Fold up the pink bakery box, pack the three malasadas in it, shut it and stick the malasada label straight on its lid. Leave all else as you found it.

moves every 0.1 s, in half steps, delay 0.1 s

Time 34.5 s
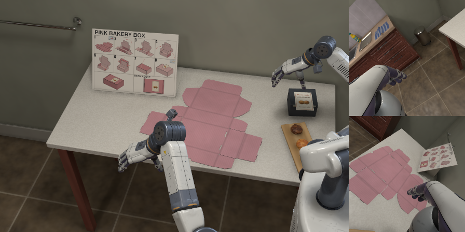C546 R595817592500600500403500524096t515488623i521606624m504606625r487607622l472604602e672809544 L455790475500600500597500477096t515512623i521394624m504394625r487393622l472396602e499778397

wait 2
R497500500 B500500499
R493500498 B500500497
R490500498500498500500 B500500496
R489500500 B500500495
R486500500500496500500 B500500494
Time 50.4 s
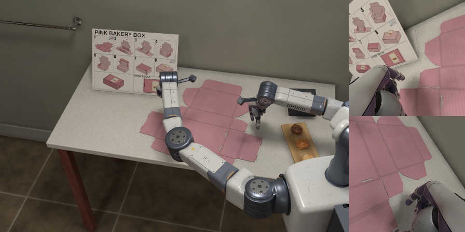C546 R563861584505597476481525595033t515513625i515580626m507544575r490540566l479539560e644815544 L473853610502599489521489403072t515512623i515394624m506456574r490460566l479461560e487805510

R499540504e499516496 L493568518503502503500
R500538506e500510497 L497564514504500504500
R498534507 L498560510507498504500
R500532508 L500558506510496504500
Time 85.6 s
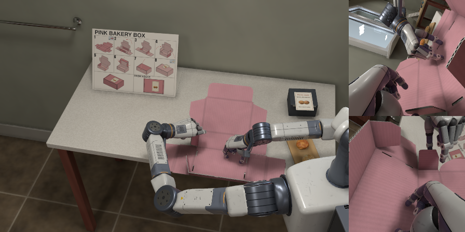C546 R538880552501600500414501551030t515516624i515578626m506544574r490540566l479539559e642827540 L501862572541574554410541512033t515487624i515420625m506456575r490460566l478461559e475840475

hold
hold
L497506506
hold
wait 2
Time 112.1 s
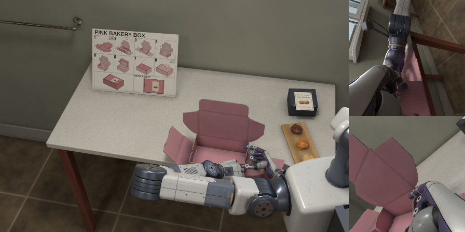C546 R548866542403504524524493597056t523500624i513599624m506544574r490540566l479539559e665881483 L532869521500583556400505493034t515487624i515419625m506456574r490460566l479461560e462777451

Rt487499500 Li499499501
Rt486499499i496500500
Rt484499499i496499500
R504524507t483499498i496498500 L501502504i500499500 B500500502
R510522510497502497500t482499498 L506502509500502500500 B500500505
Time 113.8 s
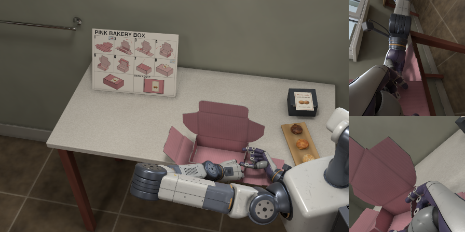C546 R548867543403505524524495597040t525510625i517585627m506544571r490540563l479539557e666880488 L532869521500583556400505492034t515487624i515420625m506456574r490460566l479461560e462777451

Rt490496500i498504500m500500497r500500497l500500498
Rt490495500i498504500m500500497r500501498
Ri498504499m500500499l500501499
Rt490495499m500500501r499501500l500501500
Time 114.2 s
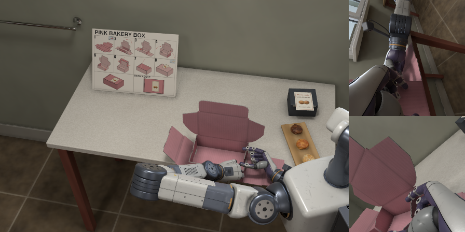C546 R548867543403505524524495597044t525507625i517588627m506544567r491540560l479539554e666880487 L532869521500583556400505492034t515487624i515420625m506456574r490460566l479461560e462777451

Ri498504499m500500502r499501502l500500501
Rt490495499m500500503l500500502
Rr500500502l500500502
R499502501500500500500m500500502r500500502l500500502
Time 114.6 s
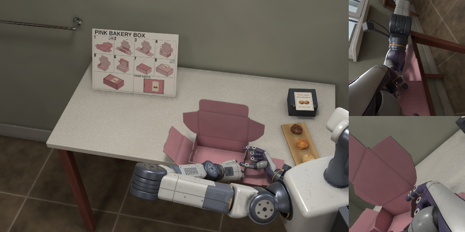C546 R548867543403505524524495597046t526506625i518590626m506544569r490541562l479540556e666880488 L532869521500583556400505492034t515487624i515420625m506456574r490460566l479461560e462777451

Rt490494500m500500502 Lt500496500i500504500
Rt491495500 L483498491497498497500t500488500i500512500
Ri498501500r500500501l501499501 L466496480494496491500i500512500
R499508499m500500501 L457494470495494489500t500497500i500504499e490542401
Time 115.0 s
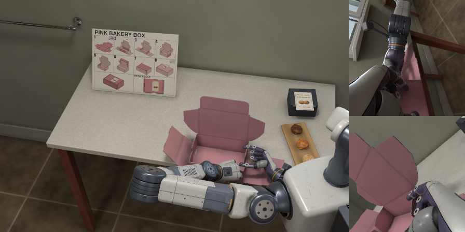C546 R548866543403504524524495597050t522502625i517592626m506544572r490541563l478540557e666881488 L530869520500584555401506491022t515479624i515427626m506456574r490460566l479461560e462778449

L451496475493492487500t501484496i502516495m500500498r500500498l500500498e498534415
Rt494499500i499498500 L451494487490492487500t500498500i500502500m499500500r499500500l501500500e504514441
Rt494502500i499495500m500500499r500500499l500501499 L446494494489492486500t500501501i500498501r500500501l500500501e506498460
Rt494503500i499494501m500500497r500500497l500501498 L424490499485488481500t501490498i501509498m500500499r500500499l500500499e506494463
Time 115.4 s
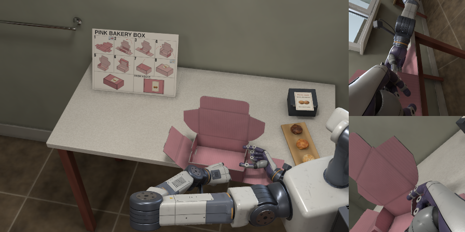C546 R548866543403504524524495597050t522503625i517593626m506544572r490541564l479539558e666881488 L520867516506586550402515485009t516471623i516436624m506456574r490460565l479461559e460785431

Rt494502499i499496500l500500497 L395488504481484477500t499501501i499498501m501500500r501500500l500500501e505504465
Rt494499500i499499500m500500497r500501497l500500498 L381484512481484477500t499503501m500500501r500500501l501500500e502522473
Rt494497500i499501500r500501499 L375484521485488479500m500500501r500500501l500500501
Rt494496500m500499500 L379486528492496480500
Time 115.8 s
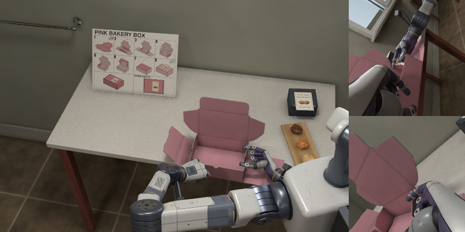C546 R548866543403504524524495597047t522505625i517591626m506544569r490541561l478540555e666880487 L499864517515590541408528473011t515472624i515434625m506456574r490460566l479461560e461786424

Ri499501499m500500501r500499502l501500501 L381486532497500483500
Ri499500499m500500502 L382486537502502487500
Rt494500499i499498500m500500501r500500501 L385486537503504489500
Rt494499499i499499500 L391490539504504490500
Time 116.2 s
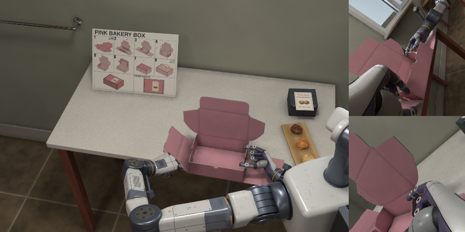C546 R548866543403504524524495597048t522504626i517592625m506544570r490541562l479540556e666880487 L475861523526588540412539473014t515473624i515433626m506456574r490460566l478461560e460799427

Rt493497499i498500500 L399498545506502492500
L416504562506502494500
Rt493496500i498501500m500500501r500500501l500500501 L437508584507504496500
Ri499501500 L472508597504506499500
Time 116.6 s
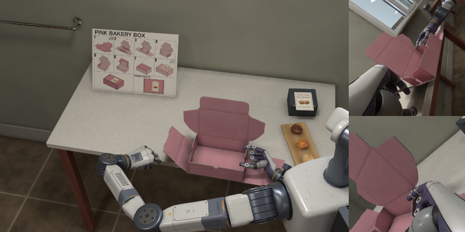C546 R548866543403504524524495597048t521505625i516592626m506543570r490541562l479540556e666880487 L456860534533584543414546477014t515473624i515433626m506456574r490460566l478461560e461820442

Rl500500501 L506508598500508500500
Rm500500501r500499501 L534510581499508501500
Rt494497499l500500501 L556514566500508503500
Rm500500501 L563508548500506503500
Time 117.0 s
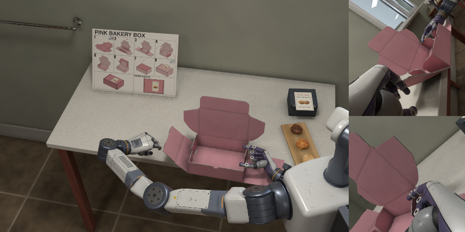C546 R548866543403504524524495597050t521503625i516593626m506543571r490540563l479540557e666880487 L458861552537583542414547483014t515473624i515433626m506456574r490460566l478461560e468826468

Rm500500501r500500501 L565496538
L558484525500502503500
L555480513500506506500e492496483
L549478505498512513500
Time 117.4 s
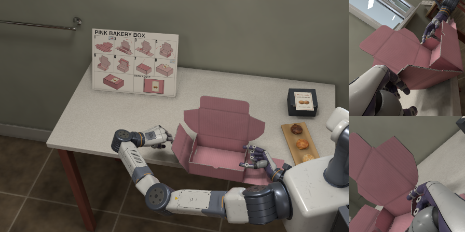C546 R548866543403504524524495597051t522503625i516593626m506543572r490540564l478540558e666880487 L471860559536584541412545486014t515473624i515433626m506456574r490460566l478461560e469829469

L549480502498520521500
L548482498500524523500
L551482495500524520500
L551488492500522517500
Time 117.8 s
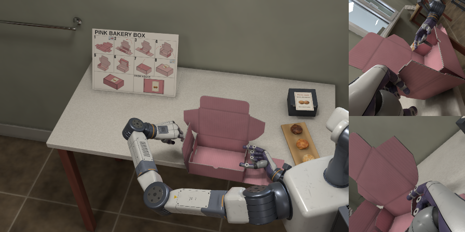C546 R548866543403504524524495597051t522502625i517593626m506543572r490540565l478540558e666881487 L482856558530589535405532498014t515473624i515433626m506456574r490460566l478461560e468826469

L551492492500522514500
L550500494501522516500
L550506494503522517500
L544518494503520517500
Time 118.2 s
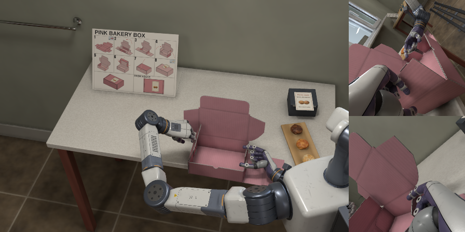C546 R548866543403504524524495597051t522502625i517593626m506543572r490540565l478540558e666881487 L492855556524592532403520514013t515473624i515435625m506456574r490460566l478461560e468826470

L537532495503518520500
L525544498504512524500i499494501
L511550500507506530500
L501554501508500537500i500494501e493496484
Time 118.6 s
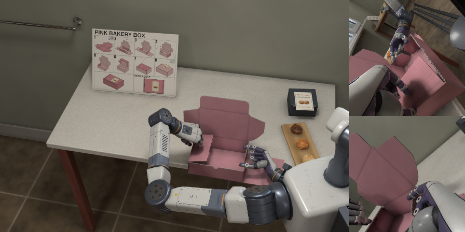C546 R548866543403504524524495597051t522502625i516593626m506543572r490540565l478540558e666880487 L498861555512594532403504525013t515473624i515435625m506456574r490460566l478461560e469827471

L496552501509498538500
L497546500508500534500
L497542500505500526500
L496530501504500516500i500501500
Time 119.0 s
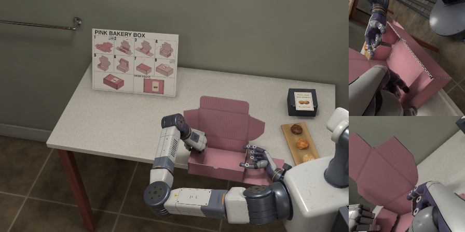C546 R548866543403504524524495597051t522502625i516593626m506543572r490540565l478540558e666880487 L498870555489592538405479524016t515474625i515429626m506456574r490460566l478461560e468826468

Li500502500
L496506501i500503500
Li500503499
Li500504499
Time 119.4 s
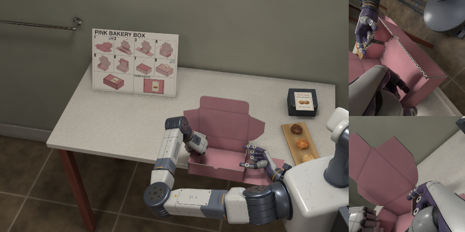C546 R548866543403504524524495597051t522502625i516593626m506543572r490540565l478540558e666881487 L498872556485591540406474524015t515474625i515430626m506456574r490460566l478461560e467827467

Lt500497500
Lt500495500i500501500
Lt500495500
L494504503t500495500
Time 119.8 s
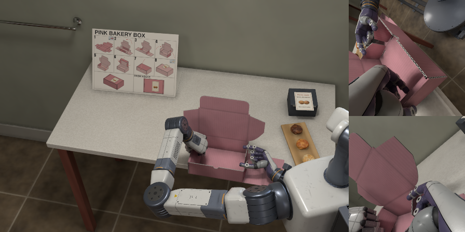C546 R548866543403504524524495597051t522502625i516593626m506543572r490540565l478540558e666881487 L497872556485591539406474524012t515470625i514430625m506456574r490460566l478461560e467827467

Lt500498500
L496504504t501493498i502509498m500500499r500500499l501500499
Lm500500498r500500498l501500498
L497502503t501494498i501509498m500500498
